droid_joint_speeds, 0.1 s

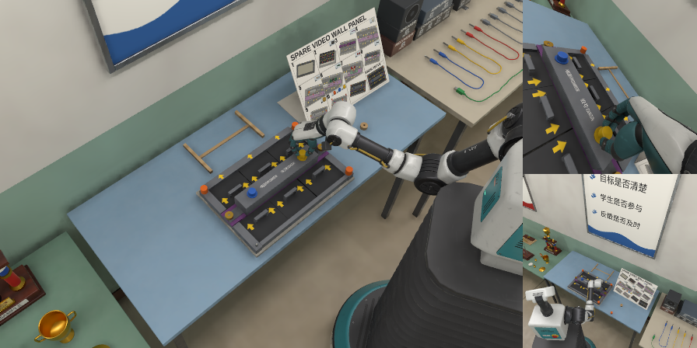R joints 20 6 90 6 -73 0, 550 -267 108, 0 0 -100, 100 1 0, 17, tips 15 29 124, 24 61 125, 6 61 125, -10 42 56, -22 41 51. Torso joints 437. Base. Camera 357 678 1367, 19 -53 -82, -95 -33 -1

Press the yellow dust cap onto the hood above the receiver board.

[0.00, 0.00, -0.04, 0.00, 0.05, 0.00, 0.98, 0.000, 0.000, 0.000, 0.000, 0.000, 0.000, 0.000, 0.000, 0.000, 0.000, 0.000, 0.000, 0.000, 0.000, 0.000, 0.000, 0.000, 0.000, 0.00]
